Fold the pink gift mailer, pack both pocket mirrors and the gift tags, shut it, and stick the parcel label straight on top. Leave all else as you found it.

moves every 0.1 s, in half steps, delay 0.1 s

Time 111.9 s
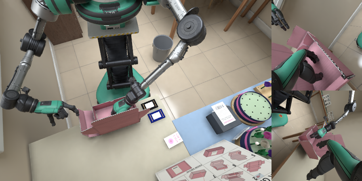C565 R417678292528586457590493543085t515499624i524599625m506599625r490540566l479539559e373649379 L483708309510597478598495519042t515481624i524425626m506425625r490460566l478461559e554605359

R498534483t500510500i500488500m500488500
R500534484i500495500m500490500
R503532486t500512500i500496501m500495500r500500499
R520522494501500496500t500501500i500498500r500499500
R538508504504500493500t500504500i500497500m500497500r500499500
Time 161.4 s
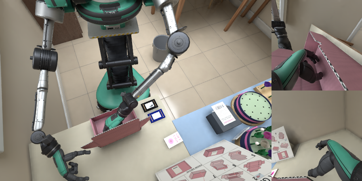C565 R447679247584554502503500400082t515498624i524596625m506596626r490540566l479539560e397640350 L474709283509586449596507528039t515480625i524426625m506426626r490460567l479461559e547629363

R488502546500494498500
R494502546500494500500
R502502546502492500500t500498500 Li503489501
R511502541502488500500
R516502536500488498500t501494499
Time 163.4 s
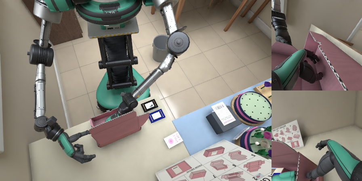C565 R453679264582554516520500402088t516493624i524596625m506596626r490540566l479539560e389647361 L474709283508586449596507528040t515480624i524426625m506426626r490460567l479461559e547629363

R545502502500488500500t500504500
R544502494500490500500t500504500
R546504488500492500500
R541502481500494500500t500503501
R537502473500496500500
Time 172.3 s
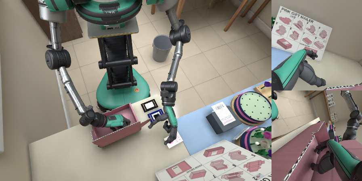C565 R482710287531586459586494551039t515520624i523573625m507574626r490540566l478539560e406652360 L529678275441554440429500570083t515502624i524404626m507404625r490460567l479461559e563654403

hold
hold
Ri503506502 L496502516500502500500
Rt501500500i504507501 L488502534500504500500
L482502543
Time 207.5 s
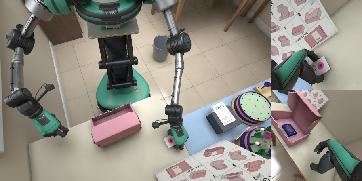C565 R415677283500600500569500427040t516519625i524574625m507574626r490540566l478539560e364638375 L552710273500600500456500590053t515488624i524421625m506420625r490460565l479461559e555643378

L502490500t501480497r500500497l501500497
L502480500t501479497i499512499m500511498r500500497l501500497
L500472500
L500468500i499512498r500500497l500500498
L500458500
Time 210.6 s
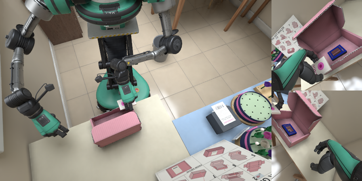C565 R415677282500600500569500427040t516519625i524574625m507574626r490540566l478539560e364638375 L485685313500600500460500592048t515485625i523423625m506422625r490457556l478458551e542654384

L424506448
L435514444
L466526443
L496538444
L514550454t502481497
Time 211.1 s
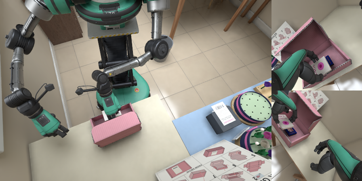C565 R414677283500600500569500427040t516519625i524574625m507574626r490540566l478539560e364638375 L471691298501600501460499592048t514485625i523423625m506422625r490457556l478458551e526650375

L516556467
L511552480
L506544491
L503534497
L502526500
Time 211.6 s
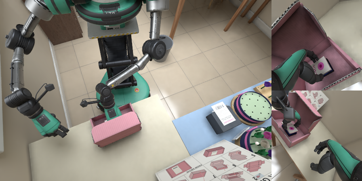C565 R415677283500600500569500427040t516519625i524574625m507574626r490540566l478539560e364638375 L473702293500600501460500592048t515485625i523423625m506423625r490457556l478458551e524651376

L502514500
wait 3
Rt499498500i500502500m500502500 Lt501490499i500505500m500505499
Lt500499500i500500501m500501500
Lt501500500i500499500m500499500
Lt500501500i500499500m500498500
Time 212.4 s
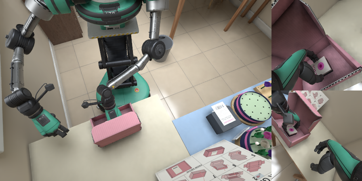C565 R415677283500600500569500427043t515518625i524576625m507576626r490540566l478539560e364638375 L473704293500600500460500592052t515488625i524422626m506422625r490457556l478458551e524651376

Li500498499m500498500
Lt500501500i500497500m500498500
Lt500506500i500492500m500493500r500502503l500501503
Lm500493500r500503504
Lt500503500r500502506l501502506
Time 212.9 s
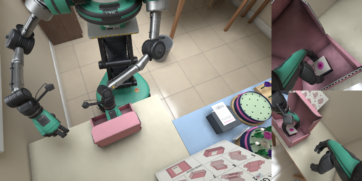C565 R415677283500600500569500427043t515518625i524576625m507576626r490540566l478539560e364638375 L473705293500600500460500592065t515494625i524414625m506414625r490459559l478459553e524651376

Lr500501505
L500488500r500500504l500500503
L500466502l500500502e512494492
L496446507r500500502l500500502e514492491
L494436517r500500502
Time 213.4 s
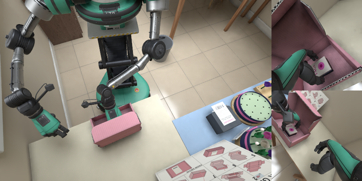C565 R415677283500600500569500427043t515518625i524576625m507576626r490540566l478539560e364638375 L473699293500600500460500592067t515494625i524412625m506413625r490460565l478460558e526650375

L486436534
L478446554
L482458570500502500500
L501466576498506500500
L535478571498510498500e561518530
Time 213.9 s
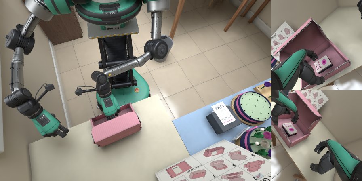C565 R414677283500600500569500427043t515518625i524576625m507576626r490540566l478539560e364638375 L469686305500600499461501592067t515494625i524412625m506413625r490460566l478460559e530653379

L571490559498514498500e592512539
R513478497498504500500 L596496548496516499500e610504549
R535438489498510500500 L604498546496518499500e618496559
R553408485497514497500 L607498544497518497500e619484566
R559400485497514497500 L607500543497520497500e617470571
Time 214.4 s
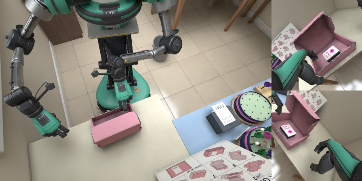C565 R421666281501600499564498423043t515517625i524576625m507576626r490540566l478539560e366637371 L492684321501600494476506597067t515494625i524412625m506413625r490460566l478460559e557653393

R563402485497514497500 L606502528494526499500e619452574
R567406484496516499500 L606504510494534501500e617432571
R575424484498514500500 L604506482494544501500
R586448484498514498500 L599508459494554501500
R593474486498512498500 L595510441493558503500
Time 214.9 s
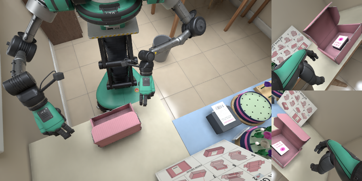C565 R439645277503600496554495416043t515517625i524576625m507576626r490540566l478539560e377635357 L519685321499599489510511599067t515494625i524412625m506413625r490460566l478460559e584636409

R595492488498510500500 L590510436493558505500
R594502490500510500500 L581512430493554505500
R594506492500510500500 L565518420491548502500
R596506491500510500500 L540524413491538502500
R596508491498508500500 L505530415495522503500
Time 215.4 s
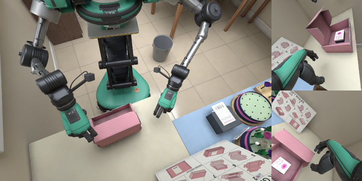C565 R462645275502600496546495411044t515517625i524576625m507576626r490540566l478539560e395636348 L536689305492599486550516585067t515494625i524412625m506413625r490460566l478460559e588626403

R596510491498508500500 L474536422498510502500
R592514492498510500500 L458540431
R575522496500508500500 L450538440
R543538501 L446532457
R514542503498502500500 L440528474
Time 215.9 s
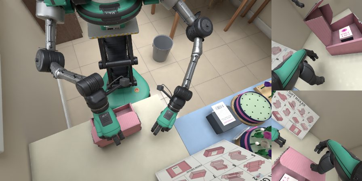C565 R485651273502600496540496408044t515517625i524576625m507576626r490540566l478539560e411635345 L528699286490598486556517581067t515494625i524412625m506413625r490460566l478460559e574635388

R500528502 L438524484e465512472
R498508502 L447518490
L470508495
hold
hold
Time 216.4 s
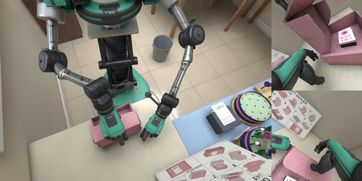C565 R485655273502600495539495408044t515517625i524576625m507576626r490540566l478539560e410637346 L518703283490598486556517581067t515494625i524412625m506413625r490460566l478460559e569637383

hold
hold
hold
R498498502
hold
hold
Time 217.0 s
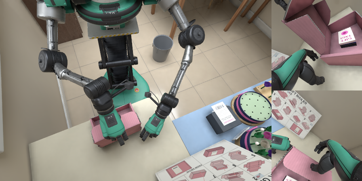C565 R485654273502600495539495408044t515517625i524576625m507576626r490540566l478539560e410637346 L518703283490598486556517581067t515494625i524412625m506413625r490460566l478460559e569637383

hold
R497508503
R496518507
R495522515
R491520521e479510510
R490518526t501500500
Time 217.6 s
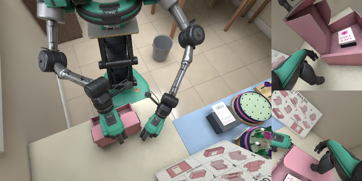C565 R483659277502600495539495408044t515517625i524576625m507576626r490540566l478539560e407639348 L518703283490598486556517581067t515494625i524412625m506413625r490460566l478460559e569637383

R487516530
R486518534
R484520535
R484522535
R486522534
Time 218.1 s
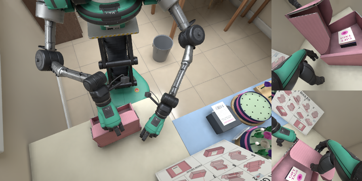C565 R479663286502600495539494408044t515518624i524576625m507576626r490540566l478539560e401644353 L518703283490598486556517581067t515494625i524412625m506413625r490460566l478460559e569637383

R491516523
hold
R500502502i499499500
Rm499499499
R499504504
R495516515
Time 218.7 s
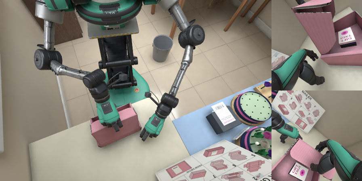C565 R479665288502600495539494408044t515518624i523577625m506577625r490540566l478539560e399645355 L518703283490598486556517581067t515494625i524412625m506413625r490460566l478460559e569637383

R488528528 L498498502
R486538534t500500499m500499500 L492500510
R487540532 L485502519
R488542528 L485504523
R490542526500500498500t500504500r500500499 L487500520
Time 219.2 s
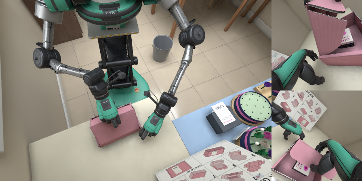C565 R476672294502600494539494408046t515516624i523577625m506577625r490540566l478539560e393649361 L516703286490598486556517581067t515494625i524412625m506413625r490460566l478460559e570638385

R491542523497500497500t500509500i500497500m500497500r500500498l501501498 L490500518
R492538519491500496500r500500497 L493502515
R493536515487500495500r500500497l501500497 L494502509
R493538515487500495500t501505499r500500497l500500498
R493538513487502493500i500499500r500500497l500500498
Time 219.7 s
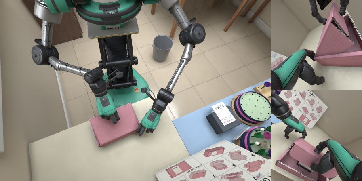C565 R474681299506599487539486409041t515519624i523574625m506575625r490540563l479539557e387653369 L514703289490598485556518581067t515494625i524412625m506413625r490460566l478460559e571638387

R495534511485502493500t500504499m500499500r500500497l500500498
R496522507491500496500t500503500i500501500m500500501r500501498l500501498
Rt500502500m500501501l500501499
R500504498t500501500r499501501l500500501
Ri500501500
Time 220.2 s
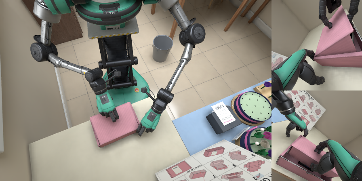C565 R473686301509597479538477411043t515517624i523575625m506576625r490541560l479540554e384654374 L513703289490598485556517581067t515494625i524412625m506413625r490460566l478460559e571638387

Rt500501500m500501501r500500502l500499502
Ri500501500r500500502
Rl501500502
Rt500505500m500499500l501500501
Rt500506499i500499500r500500499l500500499
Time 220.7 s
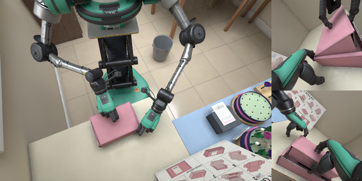C565 R473686301509597479538477410045t515516625i523576625m506577625r490541563l479539557e384654374 L513703289490598485556517581067t515494625i524412625m506413625r490460566l478460559e571638387

R500504498t500507499i500498500r500500498
R497512503505500503500m500498500l500501498
R496520507511500505500r500501498
R496524507519500508500t500505500
R497520505519500508500t500504500i500499500
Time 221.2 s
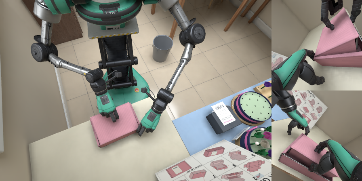C565 R472690303505599487539486409046t515516625i523576625m506579625r490542560l478540555e385654373 L514703289490598486556517581067t515494625i524412625m506413625r490460566l478460559e571638387

R499512504513500505500
Rr500500501
hold
Rt501507499
R494500499t501505499m500496499e494492492
R477500495507500504500t500499500i500504500m500502500r500499501l500500501e486486491
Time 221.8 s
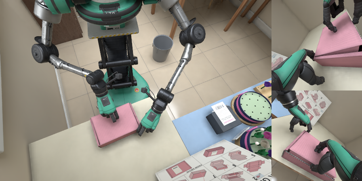C565 R472691303504599491539490409045t515517624i524576626m506578625r490542561l478540555e386654372 L514703289490598486556517581067t515494625i524412625m506413625r490460566l478460559e571638387

R467498493513500505500t500490500i500511500m500509500r500500502l500500502
R476498497519500508500t499486500i500514500m500513500r500500502
R491500504521500509500m500511500r500500502l500500502
R496502507523500509500t500494500m500508501r500500502
R496506509523500509500m500506501r500500502
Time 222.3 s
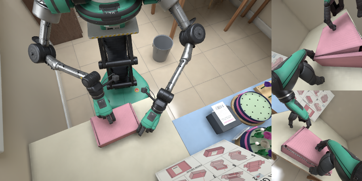C565 R467691304497600506539506408072t515504624i524590626m506591625r490541564l478540558e386651368 L513703289490598486556517581067t515494625i524412625m506413625r490460566l478460559e571638387

R496506509521500509500l500500501
R495508511519500508500r500499501
R495508511517500506500m500498500r500499501l501499501
R496508509515500505500m500497500
R496510507m500495500
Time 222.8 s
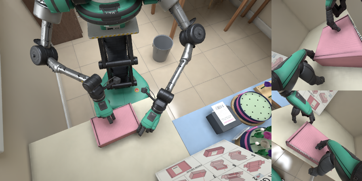C565 R466691306492598519538521410076t515503625i524590626m506597625r490540566l478540559e389650364 L514703289490598486556517581067t515494625i524412625m506413625r490460566l478460559e571638387

R498514508m500493501
Rm500493501
R497512505m500493502
Rm500496501
hold
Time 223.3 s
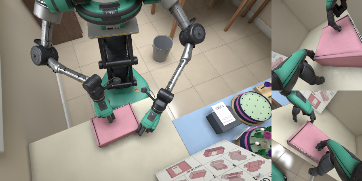C565 R465691307492597521538522410072t515503625i524592625m506589626r490540566l479539559e389650365 L513703289490598485556518581067t515494625i524412625m506413625r490460566l478460559e571638387

hold
R499502504
R499492504m500501500
R500484502i500498500
R500474498m500502500
R500464500
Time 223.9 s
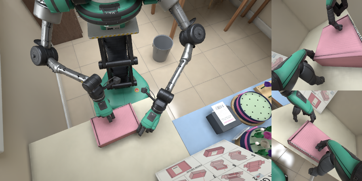C565 R465689308491597522538524411072t515503625i524590625m506589626r490540566l479539559e389650364 L513703289490598486556517581067t515494625i524412625m506413625r490460566l478460559e571638387

R497454497500498500500m500501500 L502498498
R476456478494494499500 L517492489
R454464457491490496500 L532484478
R434478438489484493500 L549474482
R424486428486482491500 L561468495
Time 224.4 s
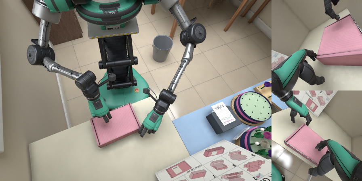C565 R457679299492598516545518413073t515503625i524590625m506590626r490540566l479539559e384645362 L519700286490598486556517581067t515494625i524412625m506413625r490460566l478460559e572636386

R419490424484482490500 L575456515
R416492426484480490500 L579448532498496500500
R417490424484480490500 L577444548496484501500
R424492430484482490500 L569442559493472503500
R451494454489490493500 L555444566489460504500e552470596
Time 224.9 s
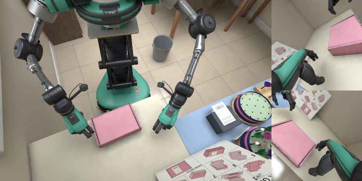C565 R437677279499600502561502420073t515503625i524590625m506590626r490540566l479539559e374639364 L539687295492598481547521586067t515494625i524412625m506413625r490460566l478460559e586627400

R479498483 L541444571485450505500e536488604
L538444576483442504500
L540440579483436504500
L540438577481434504500
L537438574479434503500
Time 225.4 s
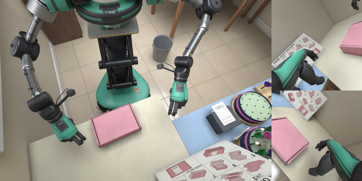C565 R434677277500600500562500421073t515503625i524590625m506590626r490540566l479539559e373639365 L550672314503593464499536593067t515494625i524412625m506413625r490460566l478460559e593621425

L525456551485454503500
Le501494513
L503498503
L502502498500498500500
hold
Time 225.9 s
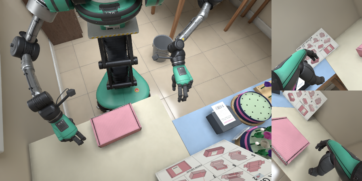C565 R434677277500600500561500421073t515503625i524590625m506590626r490540566l479539559e373639365 L553666320510591459480542588067t515494625i524412625m506413625r490460566l478460559e594618430

hold
hold
R500508500e498506498 L500508500e497516503
R500526500e500526498 L500524500e494542507
R500546500e502548498 L500544500e489568512
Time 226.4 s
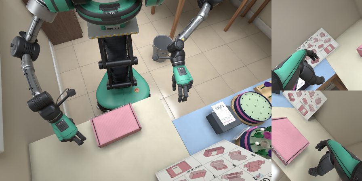C565 R434678277500600500561500421073t515503625i524590625m506590626r490540566l479539559e373641365 L553667320510591459479542588067t515494625i524412625m506413625r490460566l478460559e593622431

R502554500e502558498 L498554500e484584515
R500554498e502558498 L498554498e477594519
R500546500e500552498 L500544500e477588519
R500536500e499548496 L500536500e472590523
R500524502e495546495 L500526500e466596523
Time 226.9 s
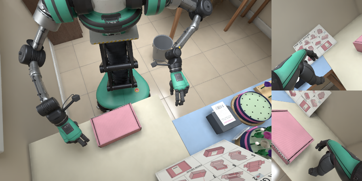C565 R434691277500600500561500421073t515503625i524590625m506590626r490540566l479539559e373655364 L553680320510591459479542588067t515494625i524412625m506413625r490460566l478460559e588644435

Re497532495 Le460586522
R498498500 L500500500e470552516
L500494500498500500500
hold
hold
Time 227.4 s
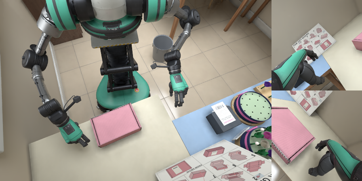C565 R434693277500600500561500421073t515503625i524590625m506590626r490540566l479539559e373659364 L553682320510591459479543588067t515494625i524412625m506413625r490460566l478460559e582656438

L500502500
Lt500501500i499498500m500504499
Lt500506500i497492500m499518492
Lt500513500i494486500m499538473
Lt500515498i494486498m500537457
